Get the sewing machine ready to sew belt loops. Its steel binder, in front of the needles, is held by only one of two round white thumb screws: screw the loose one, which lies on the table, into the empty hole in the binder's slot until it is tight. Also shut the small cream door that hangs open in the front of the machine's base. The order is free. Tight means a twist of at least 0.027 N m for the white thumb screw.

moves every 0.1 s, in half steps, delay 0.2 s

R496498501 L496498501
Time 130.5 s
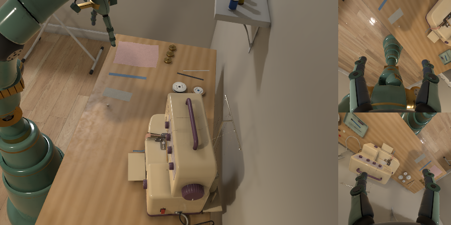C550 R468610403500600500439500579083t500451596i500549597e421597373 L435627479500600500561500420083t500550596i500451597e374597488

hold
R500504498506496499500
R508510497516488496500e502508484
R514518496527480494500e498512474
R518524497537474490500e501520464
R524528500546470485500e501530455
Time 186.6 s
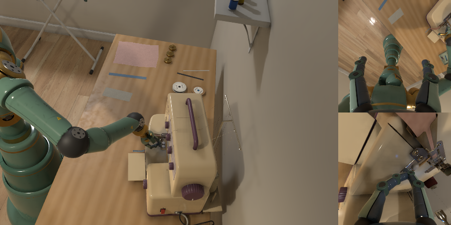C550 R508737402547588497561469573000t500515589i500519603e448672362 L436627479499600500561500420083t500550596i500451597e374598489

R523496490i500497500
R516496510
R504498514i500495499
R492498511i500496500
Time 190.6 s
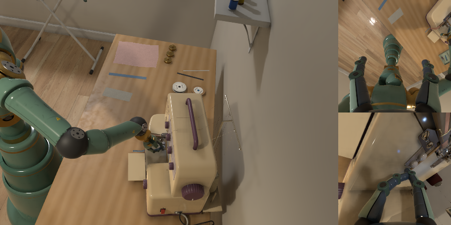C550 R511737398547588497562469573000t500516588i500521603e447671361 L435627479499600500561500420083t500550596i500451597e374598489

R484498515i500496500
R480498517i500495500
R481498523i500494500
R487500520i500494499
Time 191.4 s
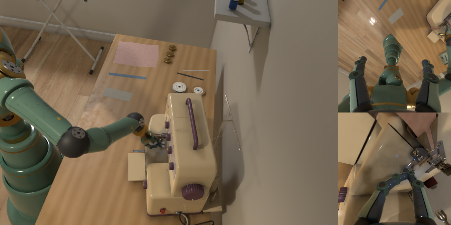C550 R508737401547588497561469573000t500515589i500519603e448672362 L436627479499600500561500420083t500550596i500451597e374598489

R516496483
R503498495
hold
hold
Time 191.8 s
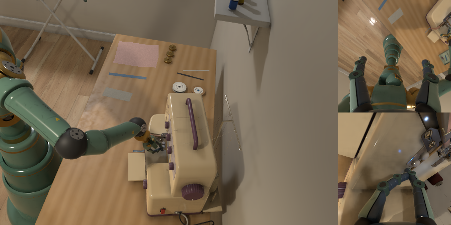C550 R510737397547588497562469573000t500516588i500521603e447671361 L435627479499600500561500420083t500550596i500451597e374598489

hold
R505496507
R510496515502498500500
R504498516
R492498511
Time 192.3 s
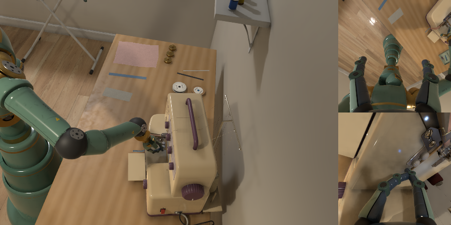C550 R511737397547588497561469573000t500516588i500521603e447671361 L435627479499600500561500420083t500550596i500451597e374598489

R486498512i500495500
R482498517i500494499
R483500523i500494499
R487500520i500493499
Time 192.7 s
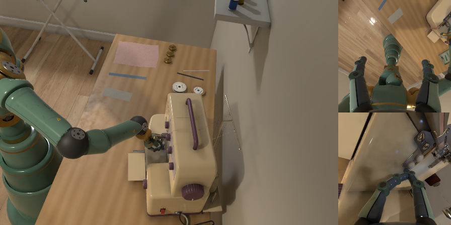C550 R511737399548588498561469573000t500516589i500519603e448672362 L436627479499600500560500420083t500550596i500451597e374598489

R484498502500500500500
R483498482t500503498i500496500
R500498472t500503497i500497500
R518498473i500497500
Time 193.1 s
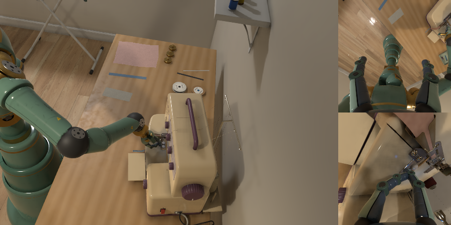C550 R508737402547588498561469573000t500516589i500519603e447672362 L436627479499600500561500420083t500550596i500451597e374598489

R523496490
R516496510
R504498514i500496500
R492498511
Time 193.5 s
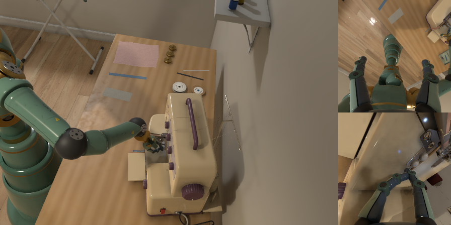C550 R511737397547588498561469573000t500516588i500521603e447671361 L435627479499600500561500420083t500550596i500451597e374598489

R486498512i500495500
R482498517i500494499
R481498523i500493499
R481500523i500493499
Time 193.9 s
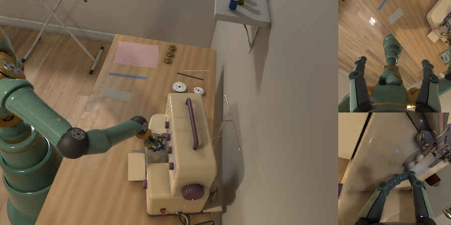C550 R511737399547588497562469572000t500516589i500520603e448672362 L436627479499600500560500420083t500550596i500451597e374598489

R483500505i500492499 L498500500
R481500485i500494499
R498498472i500497500
R514496476t500503498i500498500 L494498499
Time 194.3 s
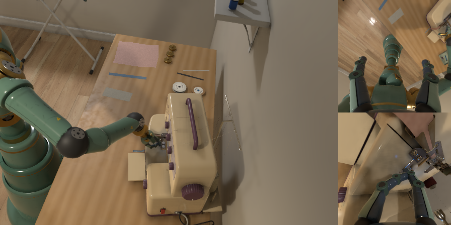C550 R508737402547588498561469573000t500515589i500519603e447672362 L435627479499600500561500421083t500550596i500451597e374598489

R515498492
R507498507
R506496515
R507496517
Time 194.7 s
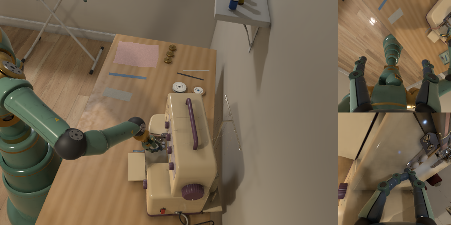C550 R510737398547588498561469573000t500516589i500521603e447671360 L435627479499600500561500420083t500550596i500451597e374598489

R501498518i500497500 L496498501
R496500517i500497500
R493500519i500497500
R491500520i500496500
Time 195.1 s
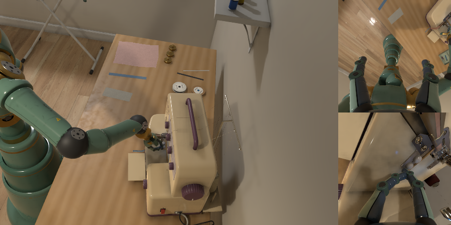C550 R511737399547588497562469573000t500514590i500516602e448673362 L435627478500600500560500420083t500550596i500451597e374598489

R493500517i500496500
Ri500495500
Rt500506495i500494500
Ri500493499
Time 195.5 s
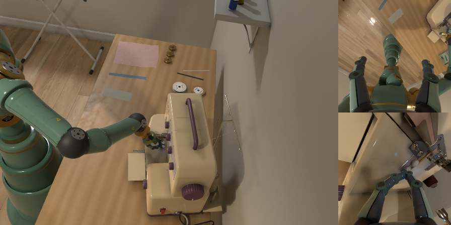C550 R510737401547588497562469573000t500513591i500515602e448673363 L435627479499600500561500420083t500550596i500451597e374598489

R499502506t500507494i500493499
R495502505t500507494i500492500
R488502504i500491500
R481502497
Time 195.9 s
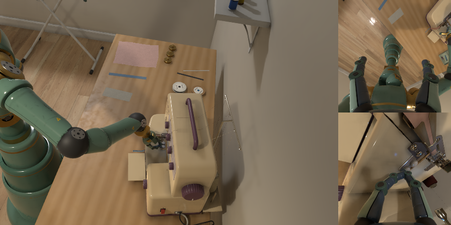C550 R510737401547588497561469573000t500511592i500514603e448673363 L435627479499600500561500420083t500550596i500451597e375598489

R481498485i500497500
R496496476i500499500
R513498476i500499500
R510498484i500499500
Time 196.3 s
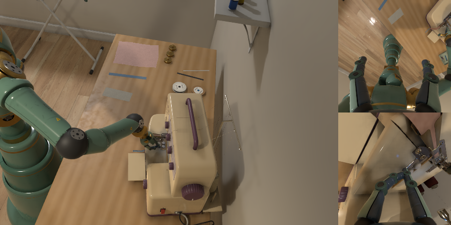C550 R508737401547588498561469573000t500511591i500518604e447672361 L436627479499600500561500420083t500550596i500451597e374598489

R501498496i500499500
Rt500505496i500499500
hold
hold
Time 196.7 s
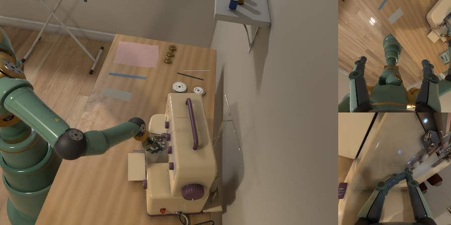C550 R510737397547588498561469573000t500514590i500522604e447671360 L436627479499600500560500420083t500550596i500451597e374598489

R499498506t500505496
R502496512t500504496
R505496517e511504517
R507498521500500500500i500497499
R505500521t500505496i500497499
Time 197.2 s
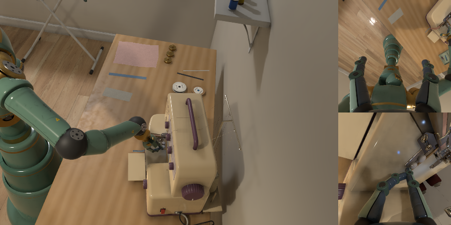C550 R510737398547588498561469573000t500514590i500521604e447672361 L435627479499600500561500420083t500550596i500451597e374598489

R499500520i500497498
R495502521i500496498
R491504524i500498498
Ri500493497
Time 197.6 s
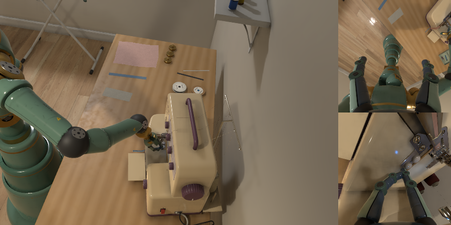C550 R511736400548588497562469572000t500510592i500514604e448672363 L435627479499600500561500420083t500550596i500451597e374598489

Ri500493498
R501500506i500495499
R501500506i500495500
R499500506t500508493i500494500
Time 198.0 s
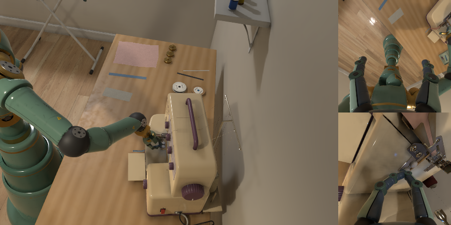C550 R510737402547588497562470573000t500511592i500513602e448673363 L435627479500600500561500421083t500550596i500451597e374598489

R495500505t500507494
R486500504i500493499
R481500495i500491499
R481498481i500492499
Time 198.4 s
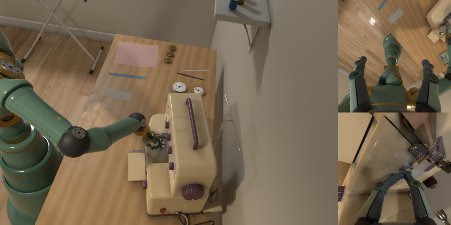C550 R510737402547588497562469573000t500510592i500513603e448672363 L435627479499600500561500420083t500550596i500451597e375598489

R494496477i500498500
R513496478i500496500
R515498492t500506495i500497500
R507498507
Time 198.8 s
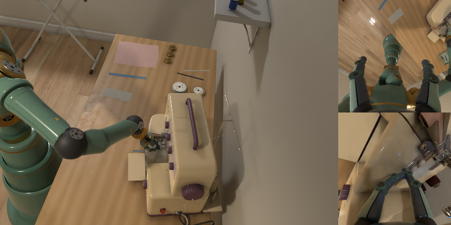C550 R508737399547588498561469573000t500512591i500517603e447671360 L435627479499600500561500420083t500550596i500451597e374598489

R506498515i500496500
R509496519500500500500
R505498517i500496500
R500500516i500498500
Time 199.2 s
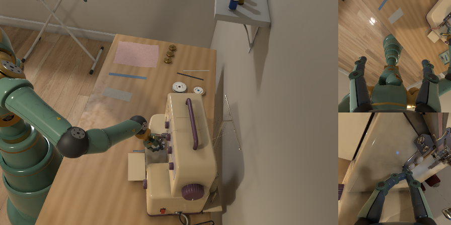C550 R511737399547588498562469573000t500512591i500516604e448672362 L435627479499600500560500420083t500550596i500451597e374598489

R498500516i500498500
Rt500508493i500497500 L498500502
R496500517i500497500 L496500503
Ri500497500
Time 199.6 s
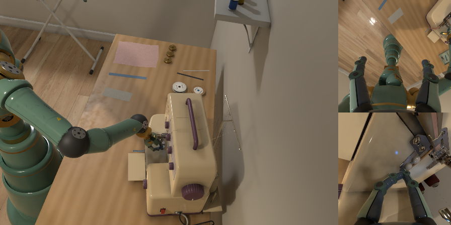C550 R511737400547588497562470572000t500510592i500513603e448673363 L435627479499600500561500420083t500550596i500451597e375598489

Rt500510492i500496499
R496502513i500495499
Ri500494499
R496502513
R496502515i500493499
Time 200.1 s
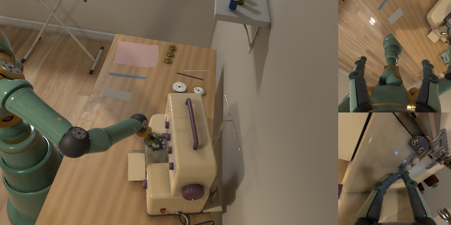C550 R511737400547588497562470572000t500509592i500512603e448673363 L435627479499600500561500420083t500550596i500451597e374598489

R496500515t500511491i500492499
R496500513t500511491i500492499
hold
Ri500496499
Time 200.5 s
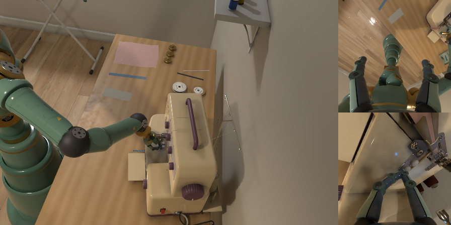C550 R511737401547588497562470572000t500508592i500511604e448673363 L435627479499600500561500420083t500550596i500451597e374598489

Rt500511491i500502500
Rt500512490i500504500
hold
R491498505t500512490i500505500
R484498500
R482498491i500503500 L496498501
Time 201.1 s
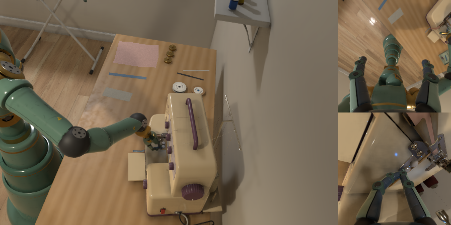C550 R510737401547588497562470572000t500507593i500512604e448673363 L435627479499600500561500420083t500550596i500451597e374598489

R485496482i500501500
R497496478t500509493i500499500
R509498480i500499500 L494498499
R511500494
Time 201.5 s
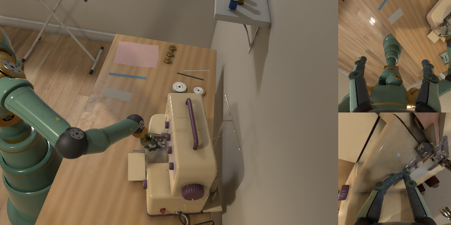C550 R508737400547588498561469573000t500511591i500519604e447671361 L436627479499600500561500420083t500550596i500451597e374598489

R507498509i500499500
R506496515i500497500
R507496517i500497500
R505498519t500506495i500498500
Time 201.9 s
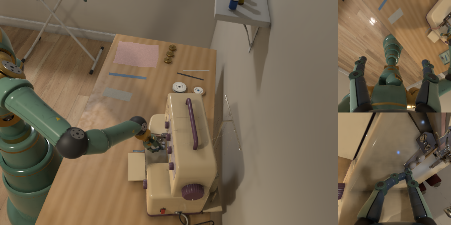C550 R511737398547588498562469573000t500513590i500520604e447671361 L435627479499600500560500420083t500550596i500451597e374598489

R503500518t500508493i500498500 L498500502
R498502516t500509493i500499500
R496502517i500498499 L498500502
R495502519t500510492i500497499
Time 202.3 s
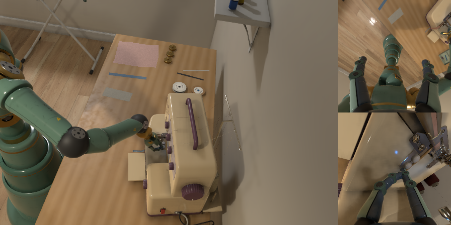C550 R512736400547588497562470572000t500509592i500514604e448673363 L435627479499600500561500420083t500550596i500451597e374598489

R493502519i500497499
Ri500492498
L495498505
Ri500489497 L496498503
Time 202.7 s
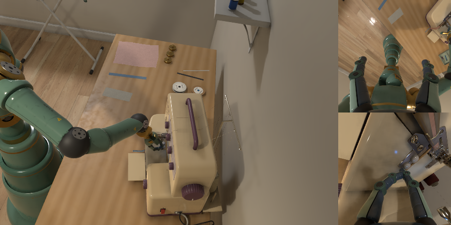C550 R512736400547588496562470572000t500510592i500513603e448673363 L436627478499600500561500420083t500550596i500451597e374598489

Ri500491499 L496500501
R492504515t500510492 L496500501
R491502507i500490498
R488502500i500489498
R489500492t500509492
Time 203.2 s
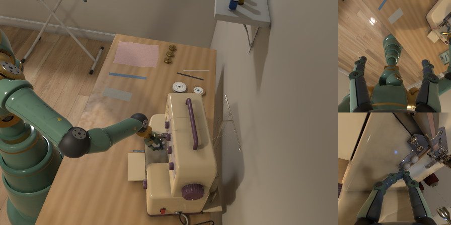C550 R512736400547588496562470572000t500509592i500512603e448673363 L435627479499600500561500420083t500550596i500451597e374598489

R490498485t500509492i500496500
R489494483i500497500 L495498497
R485490482498498500500i500499500 L493498497
R477484483493490495500i500499500
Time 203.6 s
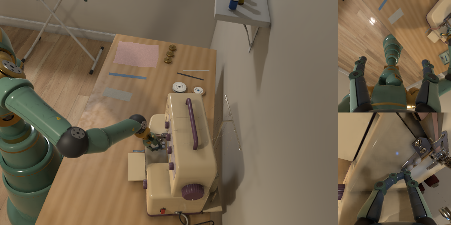C550 R510737399547588498561469573000t500511591i500516604e447671361 L436627479499600500561500420083t500550596i500451597e374598489

R465482485488482490500i500499500
R451482485486478490500i500499500
R436486481486478490500t500506495i500499500
R422492479486478488500i500499500
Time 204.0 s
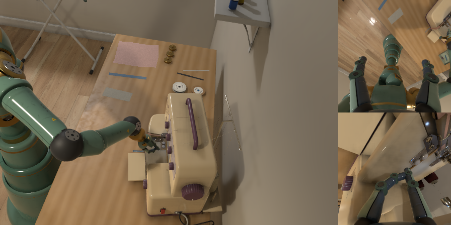C550 R505734395550586497555471578000t500513589i500521604e445667356 L435627479499600500560500420083t500550596i500451597e374598489

R410500479486478488500
R410518481486478490500
R419540484486478490500
R435562488486478488500
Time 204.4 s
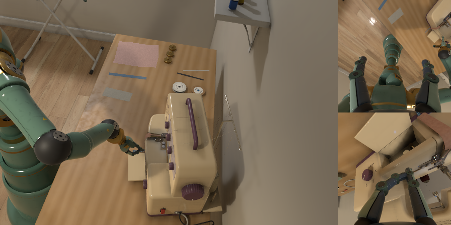C550 R489732391558581497538476589000t500514589i500523604e439658349 L435627479499600500561500420083t500550596i500451597e374598489

R452578493486478488500
R469582497484478488500t500504496
R480578499484476488500
R492564499486476490500t500505496
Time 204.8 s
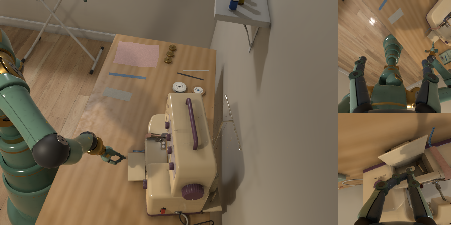C550 R476743388564577499523482596000t500515589i500524604e439664349 L435627479499600500561500420083t500550596i500451597e374598489

R502546500486478490500e503540522
R510530500486478488500
R514518502486480490500
R508508501491488493500
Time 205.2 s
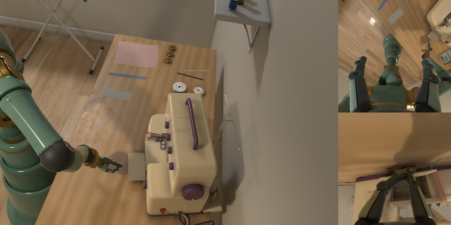C550 R473760388571571503502494600000t500515589i500524604e439676353 L435627479499600500561500420083t500550596i500451597e374598489

hold
hold
R514496502
R531490503t500504496
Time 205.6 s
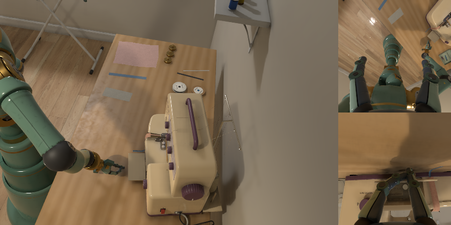C550 R476763388574567506492500600000t500515589i500524604e439679355 L435627479499600500561500420083t500550596i500451597e374598489

R523474503
R508458501
R508450501t500504497
R514448502t500504496i500495499 L496498501
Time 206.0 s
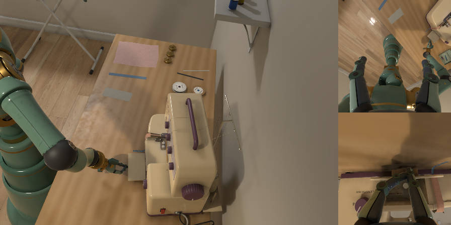C550 R480760388574567506492500600000t500515589i500524604e440677355 L435627479499600500561500420083t500550596i500451597e374598489

R523450503i500492499
R529456502t500504496i500491499
R533464501t500505496i500495499
R535470503i500497499
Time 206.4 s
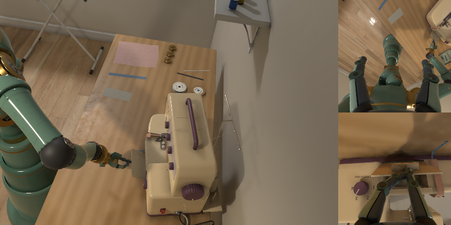C550 R484750389574567506492500600000t500514590i500523604e440669352 L435627479499600500561500420083t500550596i500451597e374598489

R531480503t500506496i500497499
R527486504i500497499
R521492503i500497499
R516496502i500497498
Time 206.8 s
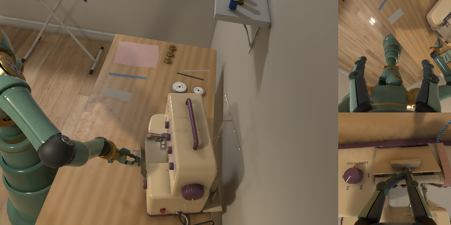C550 R492744389574567506492500600000t500513591i500522604e440666351 L435627479499600500561500420083t500550596i500451597e374598489

hold
hold
Ri500494498
Rt500502499i500495499
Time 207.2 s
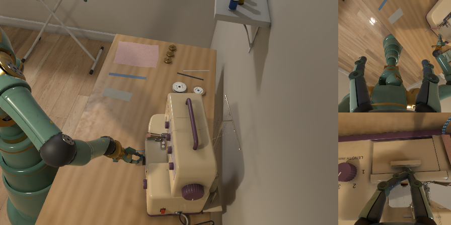C550 R496743390574567506492500600000t500516589i500522603e441667352 L436627479499600500561500420083t500550596i500451597e374598489

hold
hold
R486492498i500495500
R471488498
R459482498
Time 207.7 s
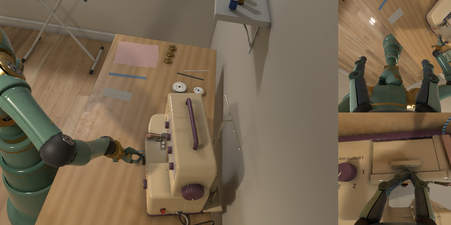C550 R495743390574567506492500600000t500518589i500521602e441667352 L435627479499600500561500420083t500550596i500451597e374598489

R453476495
R446468488t500502498
R441458485
R445454482
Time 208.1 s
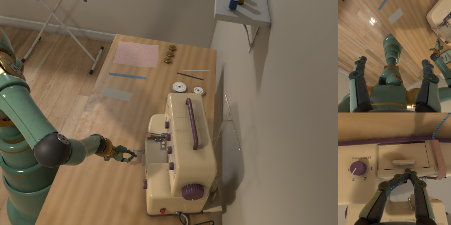C550 R488739389574567506492500600000t500517589i500521602e439662349 L435627479499600500561500420083t500550596i500451597e374598489

R451456481
R461464486
R470472490
R478480491
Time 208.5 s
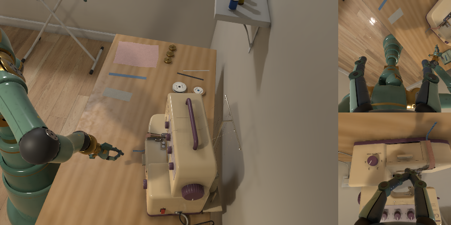C550 R475729384574567506492500600000t500518589i500521602e435651345 L435627479499600500561500420083t500550596i500451597e374598489

R483484493
hold
hold
hold
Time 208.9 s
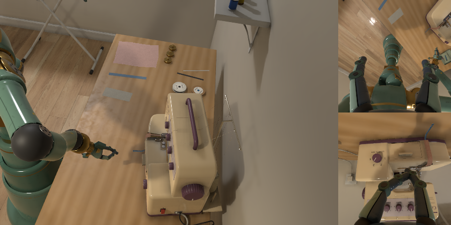C550 R472725383574567506492500600000t500518589i500521602e433646344 L435627479499600500561500420083t500550596i500451597e374598489

hold
R496498501t500503497i500493499
Rt500494504i500499500
Rt500473514i500513500
Rt500452513i500527495
Rt500438501i500530493
hold
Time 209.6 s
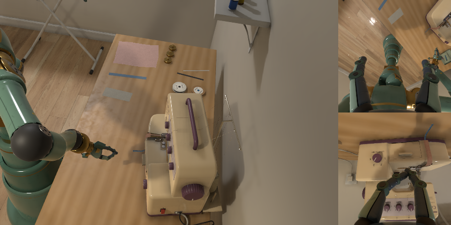C550 R471725383574567506492500600004t500509595i500524603e432645344 L435627479499600500561500420083t500550596i500451597e374598489

Ri500510496
Rt500494497i500502499
Ri500499500
hold
